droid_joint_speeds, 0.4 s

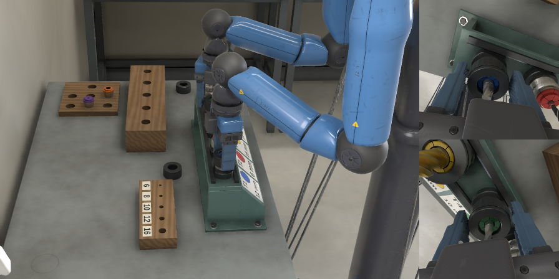R joints -5 -13 121 0 -108 -72, 345 -192 157, 0 0 -100, 98 -22 0, 56. L joints -34 -11 120 0 -108 52, 310 60 159, 0 0 -100, 30 -95 0, 56. Torso joints 837. Base. Camera 322 1204 947, 2 -84 -54, -100 -4 4

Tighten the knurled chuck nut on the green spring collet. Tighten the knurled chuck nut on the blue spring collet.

[0.00, 0.00, 0.01, 0.00, 0.00, -0.04, 0.58, 0.00, 0.00, 0.00, 0.00, 0.00, 0.03, 0.58, 0.000, 0.000, 0.000, 0.000]
